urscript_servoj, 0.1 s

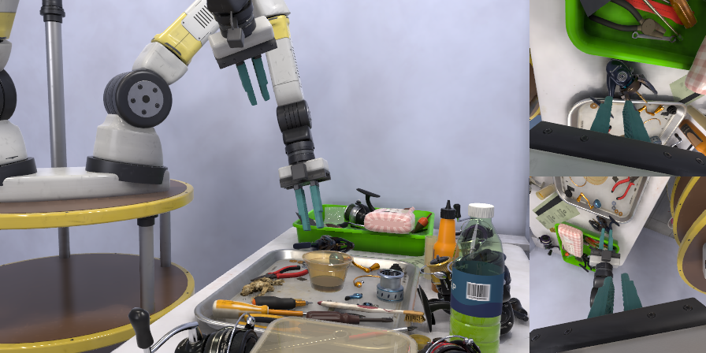R joints -45 29 12 100 35 56 49, 264 360 361, -46 46 -76, -30 -88 -36, 15. L joints 97 27 13 133 58 18 -10, 209 523 76, 37 0 -93, 68 68 27, 20. Camera 1144 -26 314, -90 41 -12, 41 91 1
servoj([-0.7849, 0.5030, 0.2179, 1.7477, 0.6183, 0.9694, 0.8498]) # right
rq_move(220) # right
servoj([1.6913, 0.4674, 0.2344, 2.3217, 1.0103, 0.3130, -0.1669]) # left
rq_move(208) # left

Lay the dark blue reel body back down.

servoj([1.6289, 0.3647, 0.1397, 2.3258, 0.8989, 0.4144, -0.0424]) # left
